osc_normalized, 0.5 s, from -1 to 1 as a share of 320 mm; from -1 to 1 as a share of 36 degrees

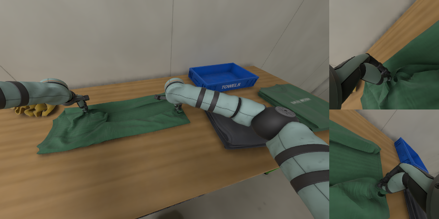R 651 -66 40, -1 0 -100, 92 -40 0, 0, tips 10 37 103, 17 34 102, 3 41 106. L 641 412 44, 0 0 -100, -91 -42 0, 0, tips 13 -31 105, 18 -40 105, 4 -38 105. Base. Head 0 28. Camera 233 1 441, 72 0 -70, 0 -100 0

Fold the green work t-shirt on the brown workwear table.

[0.000, 0.000, 0.000, 0.000, 0.000, 0.000, 0.13, -0.011, -0.151, 0.047, 0.013, 0.130, 0.036, -0.001, 0.106, 0.019, 0.000, 0.000, 0.000, 0.000, 0.000, 0.000, 0.13, -0.013, 0.148, 0.049, 0.007, -0.136, 0.034, -0.004, -0.115, 0.022, 0.000, 0.000, 0.000, 0.000, 0.000]
